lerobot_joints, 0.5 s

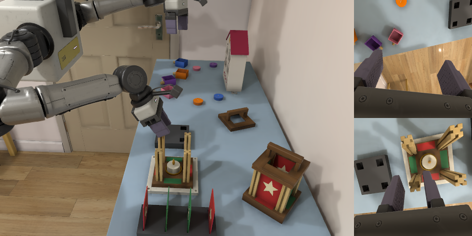R joints 91 78 -91 116 -109 67 43, 507 -417 154, 49 0 -87, -1 -100 -1, 34. L joints 102 16 -76 86 100 -99 -128, 529 -1 323, 6 -13 -99, -36 -93 10, 94. Torso joints 507. Base. Camera 571 -1062 617, -3 83 -55, 100 5 1
{"right_j1.pos": 91.3, "right_j2.pos": 78.2, "right_j3.pos": -91.4, "right_j4.pos": 116.5, "right_j5.pos": -109.0, "right_j6.pos": 66.8, "right_j7.pos": 42.8, "right_grip.pos": 36, "left_j1.pos": 102.1, "left_j2.pos": 16.0, "left_j3.pos": -76.1, "left_j4.pos": 85.8, "left_j5.pos": 99.8, "left_j6.pos": -99.4, "left_j7.pos": -128.4, "left_grip.pos": 100, "t1.pos": 507.4, "forward.pos": 0.0, "left.pos": 0.0, "turn_left.pos": 0.0}

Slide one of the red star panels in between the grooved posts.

{"right_j1.pos": 91.9, "right_j2.pos": 75.6, "right_j3.pos": -89.9, "right_j4.pos": 110.7, "right_j5.pos": -112.7, "right_j6.pos": 73.8, "right_j7.pos": 55.2, "right_grip.pos": 28, "left_j1.pos": 102.1, "left_j2.pos": 16.0, "left_j3.pos": -76.1, "left_j4.pos": 85.8, "left_j5.pos": 99.8, "left_j6.pos": -99.4, "left_j7.pos": -128.4, "left_grip.pos": 100, "t1.pos": 507.4, "forward.pos": -0.1, "left.pos": 0.0, "turn_left.pos": 0.0}
